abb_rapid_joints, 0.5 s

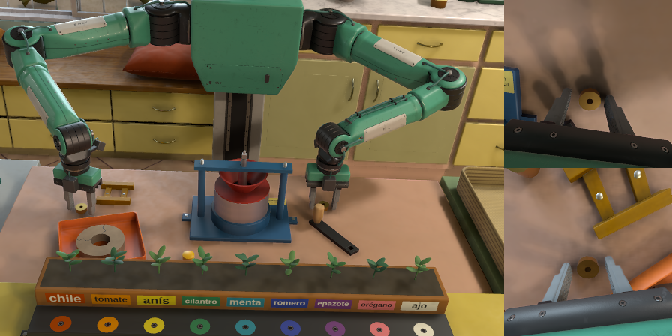R joints 83 67 -99 100 -96 75 -128, 556 -421 795, 1 0 -100, 30 95 0, 50. L joints 82 50 -99 114 79 -79 65, 509 223 795, -1 1 -100, 0 100 1, 50. Torso joints 564. Base. Camera 1823 -74 1791, -83 6 -56, 3 100 6
T_ROB_R: MoveAbsJ [83.4,66.5,-99.2,100.4,-95.8,74.9,-127.8], vmax, fine, tool0;
T_ROB_R: g_MoveTo 49.7;
T_ROB_L: MoveAbsJ [82.1,50.0,-99.0,114.0,79.0,-78.7,65.5], vmax, fine, tool0;
T_ROB_L: g_MoveTo 50.1;
Set_torso [564.2];
Set_base [0.0,0.0,0.0];

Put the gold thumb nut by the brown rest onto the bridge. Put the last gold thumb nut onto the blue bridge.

T_ROB_R: MoveAbsJ [83.2,66.5,-99.2,100.3,-95.8,74.8,-127.9], vmax, fine, tool0;
T_ROB_R: g_MoveTo 9.7;
T_ROB_L: MoveAbsJ [81.9,50.1,-98.9,113.9,79.3,-78.4,65.1], vmax, fine, tool0;
T_ROB_L: g_MoveTo 10.1;
